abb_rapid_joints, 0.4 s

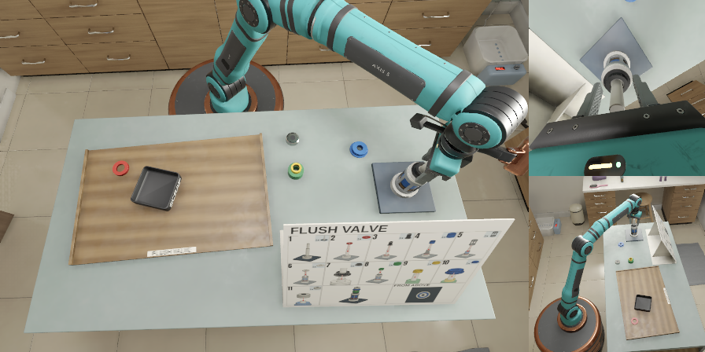R joints -7 22 65 0 93 -21, 869 97 1021, -1 0 -100, -46 89 0, 54. Base. Camera 868 -363 1688, -31 20 -93, 60 80 -3
MoveAbsJ [-6.8,22.2,64.6,0.0,93.3,-20.8], vmax, fine, tool0;
g_MoveTo 53.8;
Set_base [0.0,0.0,0.0];

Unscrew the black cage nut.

MoveAbsJ [-6.9,21.9,64.9,-0.1,92.8,-16.1], vmax, fine, tool0;
g_MoveTo 30.3;
Set_base [0.1,-0.1,0.0];
